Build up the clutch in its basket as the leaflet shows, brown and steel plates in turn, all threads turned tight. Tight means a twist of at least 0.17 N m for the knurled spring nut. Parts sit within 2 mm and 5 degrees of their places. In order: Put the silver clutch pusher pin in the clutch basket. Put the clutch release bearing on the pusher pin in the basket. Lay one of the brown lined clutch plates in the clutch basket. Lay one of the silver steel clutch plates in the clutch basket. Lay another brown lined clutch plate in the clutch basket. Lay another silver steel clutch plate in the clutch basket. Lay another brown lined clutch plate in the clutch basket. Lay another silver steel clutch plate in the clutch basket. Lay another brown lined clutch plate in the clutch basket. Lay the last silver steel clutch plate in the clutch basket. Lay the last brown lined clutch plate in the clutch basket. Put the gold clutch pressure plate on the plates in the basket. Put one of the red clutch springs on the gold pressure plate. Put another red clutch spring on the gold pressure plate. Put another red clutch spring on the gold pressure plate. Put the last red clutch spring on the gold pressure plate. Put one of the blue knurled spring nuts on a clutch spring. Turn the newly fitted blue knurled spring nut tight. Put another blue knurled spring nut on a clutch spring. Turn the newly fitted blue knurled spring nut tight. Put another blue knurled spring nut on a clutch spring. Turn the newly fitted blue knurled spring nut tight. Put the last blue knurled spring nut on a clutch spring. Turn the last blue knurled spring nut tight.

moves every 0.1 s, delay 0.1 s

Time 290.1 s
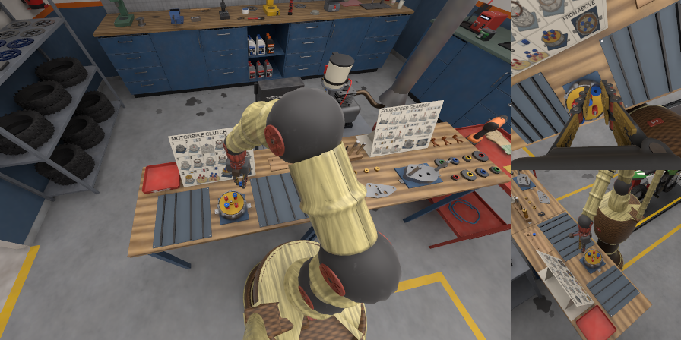C556 R478695359501600500599499490021e515548298

R463503474500471501500
R474508481500481501500
R486512490
R496511496499498502500
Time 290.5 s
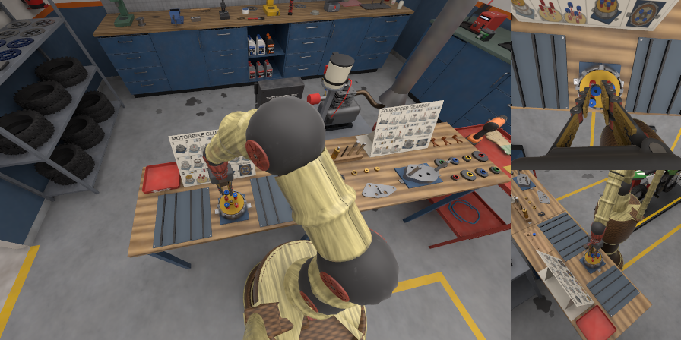C556 R463696349501600501595499532021e509549294

hold
hold
R501498499
hold
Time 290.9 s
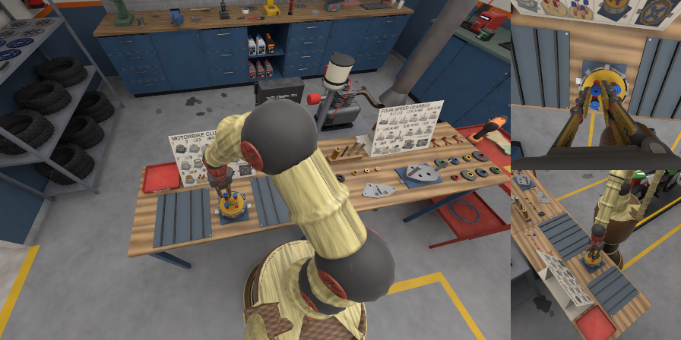C556 R462700347500600500594501533021e507551295

hold
hold
R503499501
hold
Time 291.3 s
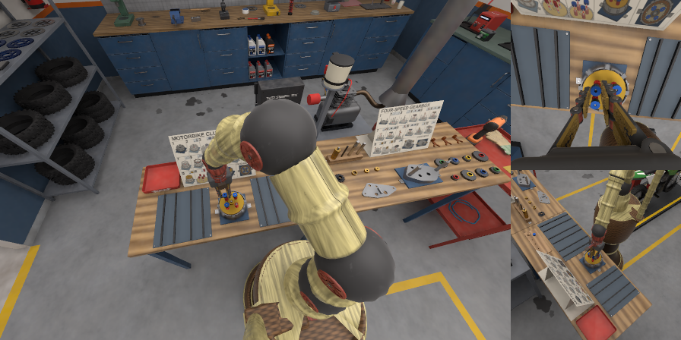C556 R462700348500600500594500533021e507551295

hold
hold
hold
R501499499500491500500
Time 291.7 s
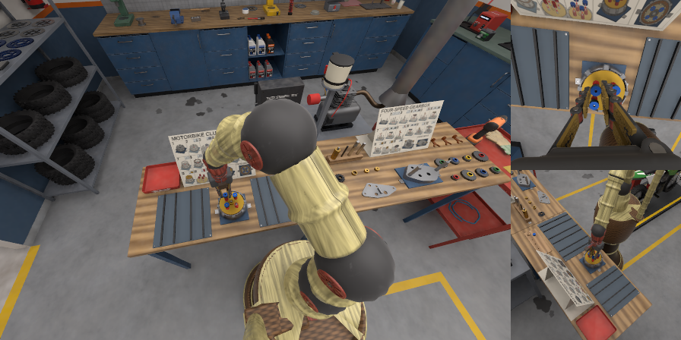C556 R462700348500600500594500533021e507551295

R501501499500483500500
R502503499500486500500
R502503499
hold
